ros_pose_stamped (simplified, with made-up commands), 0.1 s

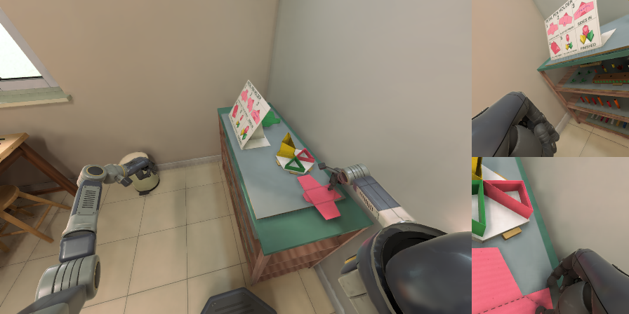R 462 -581 28, 0 0 -100, 73 -69 0, 20, tips 15 22 125, 15 71 125, 6 43 74, -10 40 66, -21 39 60. L 680 240 92, 21 -27 -94, -77 54 -33, 0, tips 21 -44 80, 17 -48 124, 6 -43 75, -10 -40 66, -22 -39 59. Base. Camera 114 -21 675, 70 -17 -70, -23 -97 0
right_pose: {position: {x: 0.4620, y: -0.5806, z: 0.0284}, orientation: {x: 0.919, y: 0.395, z: 0.001, w: 0.001}}
right_gripper: {position: 0.0203}
right_thumb: {thumb_x: 0.0150, thumb_y: 0.0220, thumb_z: 0.1247}
right_index: {index_x: 0.0154, index_y: 0.0713, index_z: 0.1249}
right_middle: {middle_x: 0.0061, middle_y: 0.0434, middle_z: 0.0743}
right_ring: {ring_x: -0.0099, ring_y: 0.0401, ring_z: 0.0661}
right_little: {little_x: -0.0212, little_y: 0.0394, little_z: 0.0599}
left_pose: {position: {x: 0.6805, y: 0.2396, z: 0.0916}, orientation: {x: -0.447, y: 0.877, z: -0.171, w: 0.034}}
left_gripper: {position: 0.0000}
left_thumb: {thumb_x: 0.0212, thumb_y: -0.0441, thumb_z: 0.0802}
left_index: {index_x: 0.0172, index_y: -0.0476, index_z: 0.1245}
left_middle: {middle_x: 0.0059, middle_y: -0.0434, middle_z: 0.0745}
left_ring: {ring_x: -0.0102, ring_y: -0.0405, ring_z: 0.0659}
left_little: {little_x: -0.0225, little_y: -0.0392, little_z: 0.0592}
base: {forward: 0.0000, left: 0.0000, turn_left: 0.000}

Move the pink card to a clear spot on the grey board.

right_pose: {position: {x: 0.4607, y: -0.5803, z: 0.0250}, orientation: {x: 0.919, y: 0.395, z: 0.000, w: 0.000}}
right_gripper: {position: 0.0192}
right_thumb: {thumb_x: 0.0150, thumb_y: 0.0251, thumb_z: 0.1247}
right_index: {index_x: 0.0153, index_y: 0.0703, index_z: 0.1253}
right_middle: {middle_x: 0.0062, middle_y: 0.0435, middle_z: 0.0747}
right_ring: {ring_x: -0.0100, ring_y: 0.0398, ring_z: 0.0663}
right_little: {little_x: -0.0209, little_y: 0.0394, little_z: 0.0601}
left_pose: {position: {x: 0.6800, y: 0.2402, z: 0.0918}, orientation: {x: -0.447, y: 0.877, z: -0.171, w: 0.034}}
left_thumb: {thumb_x: 0.0211, thumb_y: -0.0442, thumb_z: 0.0802}
left_index: {index_x: 0.0170, index_y: -0.0479, index_z: 0.1249}
left_middle: {middle_x: 0.0057, middle_y: -0.0438, middle_z: 0.0744}
left_ring: {ring_x: -0.0102, ring_y: -0.0405, ring_z: 0.0658}
base: {forward: 0.0000, left: -0.0001, turn_left: 0.000}
